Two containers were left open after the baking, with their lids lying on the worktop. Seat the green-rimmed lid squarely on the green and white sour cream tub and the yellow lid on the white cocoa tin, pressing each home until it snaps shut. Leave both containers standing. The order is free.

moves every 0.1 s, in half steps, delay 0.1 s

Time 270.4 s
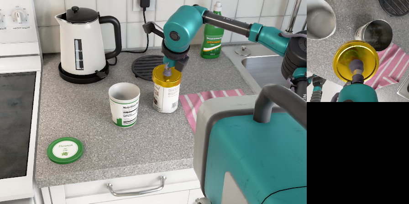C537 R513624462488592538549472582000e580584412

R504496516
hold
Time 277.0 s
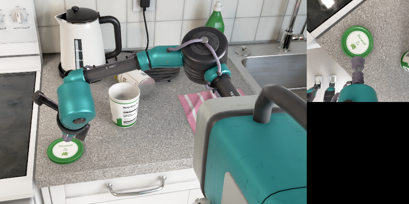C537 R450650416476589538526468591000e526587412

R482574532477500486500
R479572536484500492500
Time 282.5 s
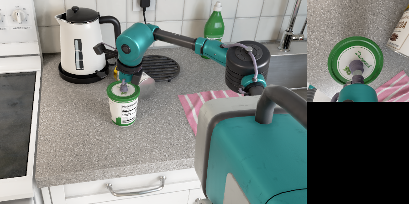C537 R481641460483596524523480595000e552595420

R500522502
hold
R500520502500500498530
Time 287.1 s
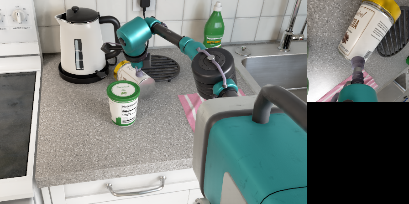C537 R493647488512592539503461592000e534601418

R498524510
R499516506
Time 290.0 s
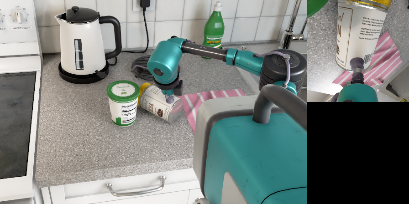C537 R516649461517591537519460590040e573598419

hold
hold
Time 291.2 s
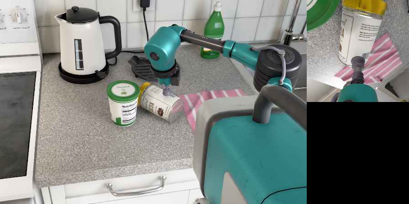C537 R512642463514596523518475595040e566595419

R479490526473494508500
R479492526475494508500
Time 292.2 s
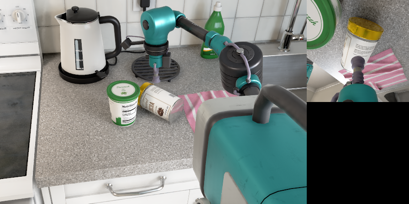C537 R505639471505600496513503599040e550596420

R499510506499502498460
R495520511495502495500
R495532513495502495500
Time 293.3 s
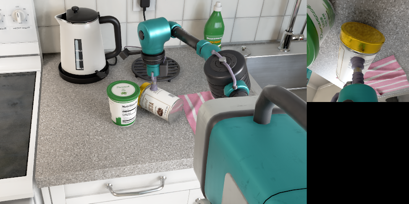C537 R505649473509599493515505599000e543601420

hold
hold
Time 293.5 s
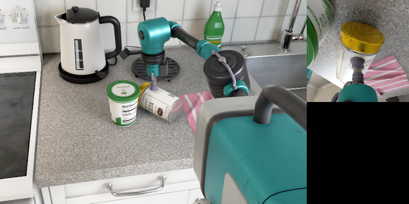C537 R505649473509599493516506599000e543602420

R500502502
R501494502
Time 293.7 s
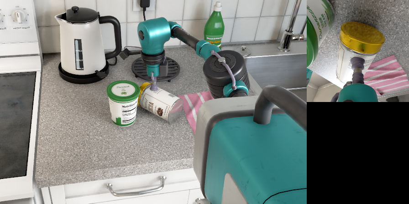C537 R505649473509599493516506599000e542602420

R503488505501500502500
R509480506504500507500
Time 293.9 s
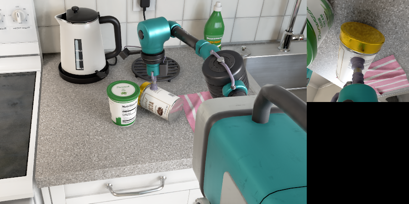C537 R505648474508599493516505599000e543601420

R515474506509500513500
R515470506514500518500e565490504
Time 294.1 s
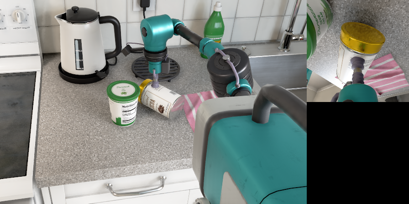C537 R506645475504600497516502599000e548599421

R516474504515500520500e575494498
R514478501517500523500e575498496
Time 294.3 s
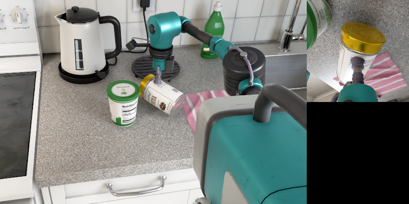C537 R508642475496600504516497599000e556599421

R513480499517500523500
R513480499516500525500
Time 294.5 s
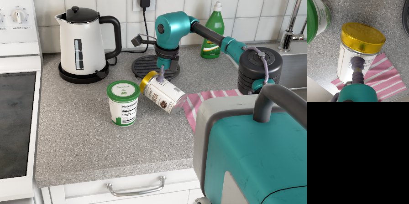C537 R510640475486598511516492598000e565599420

R511484497516500525500
R511486497518500525500
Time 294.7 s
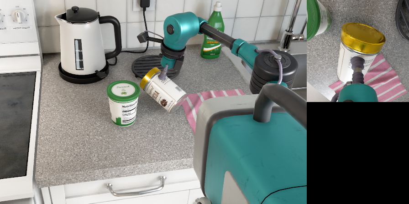C537 R511639475477596517517487598000e572601419

R511488497519504523500
R509490496519506523500
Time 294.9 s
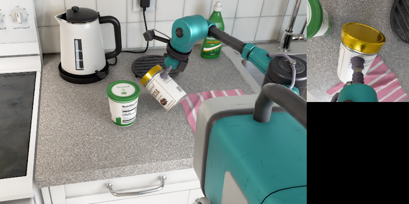C537 R512638475468592525520481596000e579603417

R510492494519506523500
R510492494518506525500
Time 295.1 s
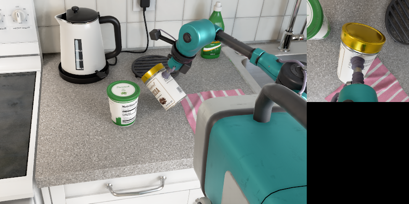C537 R513637474461586533524476594000e585606415

R510494494519506523500
R510496494519506523500
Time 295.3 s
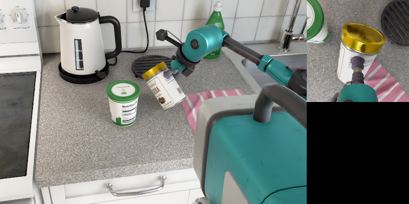C537 R514636474454579540529471591000e590609413

R510500494519506523500
R510502494519506521500
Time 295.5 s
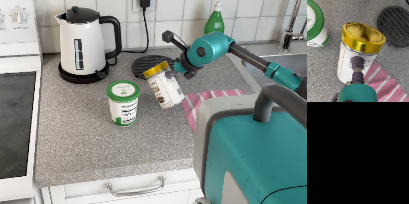C537 R515636473448571547534467588000e595612410

R508504494521506522500
R508504492521506522500
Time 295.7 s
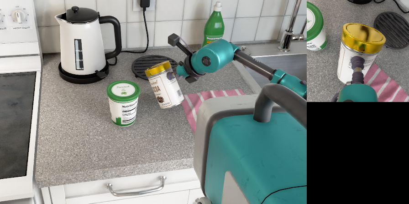C537 R516637473444563554539463584000e598615407

R508506492521506522500
R508508494521506522500
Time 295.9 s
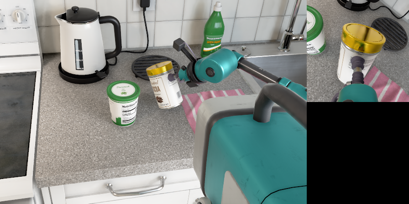C537 R517638472440553560545460580000e602618405

R508510494521506522500
R510512492521506522500e522518477
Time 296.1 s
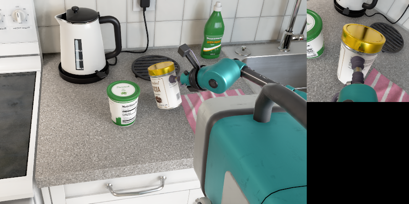C537 R518639471438543566550457575000e604621402

R510514492522506520500e518524478
R508516492522506520500
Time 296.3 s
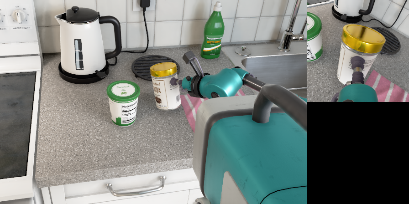C537 R519641470436532570555455570000e606623399

R505512495520504517500
R505512495515504514500
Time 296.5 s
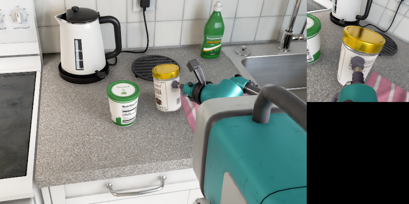C537 R519642470436522574560454566000e607629397

R503508495510502509500
R501506496507502506500
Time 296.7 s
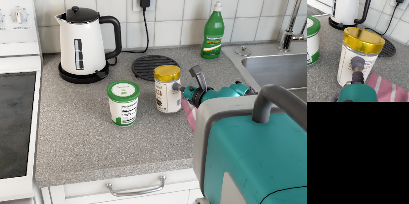C537 R520643469436516575562454563000e607634395

R500504500
hold
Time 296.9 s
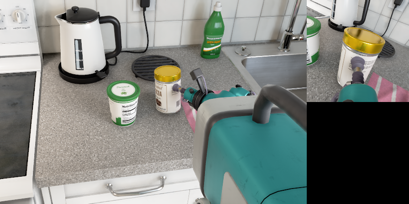C537 R520643469436514576564454562000e607636394

hold
R500502500502500500500
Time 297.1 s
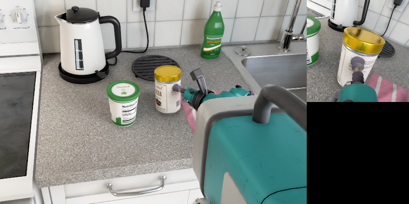C537 R520643469436514576563454562000e607636394

R500500500503500503500
R500500500507500506500
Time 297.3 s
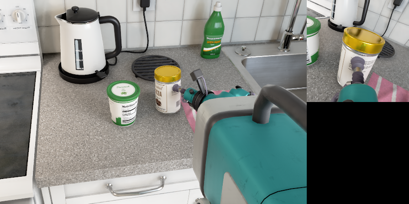C537 R520644469436512576564454561000e607637393

R498500500511498507500
R497500497512498509500
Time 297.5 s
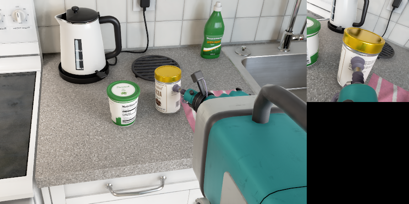C537 R520644469436508576565453560000e606640392

R497504495512500509500
R497506495509500506500
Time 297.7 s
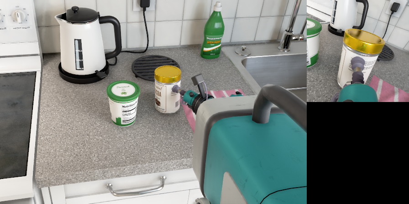C537 R519644469435502576567453558000e605644391

R497506495505500505500e489530487
R499508498503500503500e490524489
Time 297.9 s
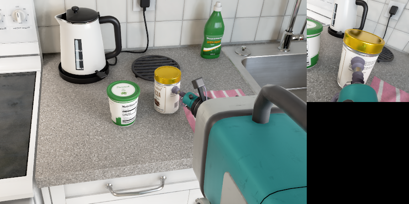C537 R519645468436499576568453556000e604648389

R500510500e495510495
R500508500
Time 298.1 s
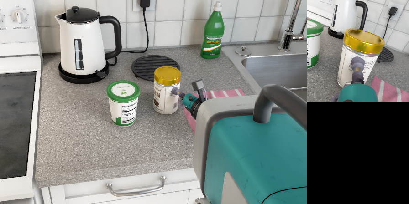C537 R519646468436498576568453556000e603649388

R500506500
hold
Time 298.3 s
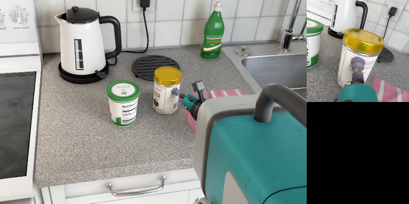C537 R519646468436498576568453556000e603649388

hold
R500506500498500500530
hold
R500504500
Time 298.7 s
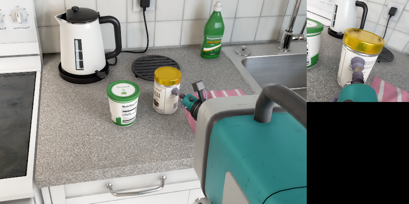C537 R519646468436498576568453556000e603649388

hold
hold
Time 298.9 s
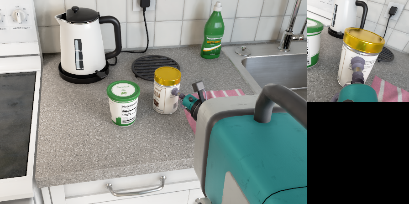C537 R519646468436498576568453556040e603649388

hold
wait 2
Re499506498
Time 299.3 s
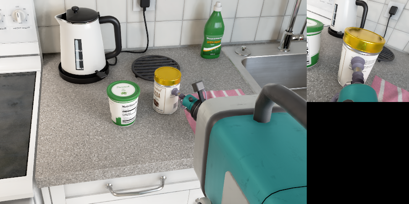C537 R519646468436498576568453556040e603649388

R500500498
R506498493
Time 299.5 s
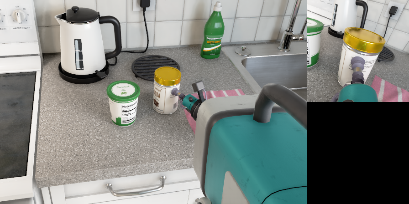C537 R519646468436499576568453556040e603650388

R512496486499500498500
R519486480492500492500
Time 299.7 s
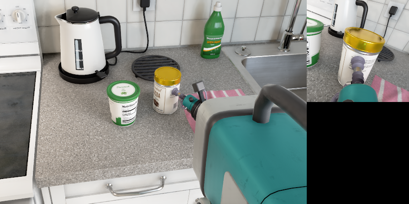C537 R520646467436499576568453556040e604650387

R526472471483500485500
R524462471476500482500
